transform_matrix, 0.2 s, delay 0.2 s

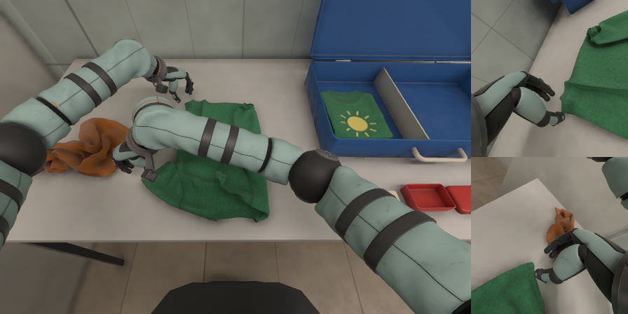R 436 237 58, 1 3 -100, 17 98 3, 34, tips 13 16 104, 18 62 106, 3 63 105. L 708 164 59, 4 -3 -100, -80 59 -5, 34, tips 13 -16 104, 18 -63 106, 3 -62 106. Base. Head 0 44. Camera 186 2 496, 55 0 -84, 0 -100 0
right matrix: -0.985 0.174 0.008 0.436 0.174 0.984 0.031 0.237 -0.003 0.032 -0.999 0.058; gripper: 0.034; thumb: 0.013 0.016 0.104; index: 0.018 0.062 0.106; middle: 0.003 0.063 0.105
left matrix: -0.595 -0.803 0.041 0.708 -0.804 0.594 -0.026 0.164 -0.003 -0.049 -0.999 0.059; gripper: 0.034; thumb: 0.013 -0.016 0.104; index: 0.018 -0.063 0.106; middle: 0.003 -0.062 0.106
base: 0.000 0.000 0.000
head: -0.002 0.769

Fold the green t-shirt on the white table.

right matrix: -0.985 0.175 0.008 0.433 0.175 0.984 0.030 0.236 -0.003 0.031 -1.000 0.037
left matrix: -0.712 -0.701 0.035 0.701 -0.702 0.711 -0.033 0.161 -0.001 -0.048 -0.999 0.037; middle: 0.003 -0.062 0.105
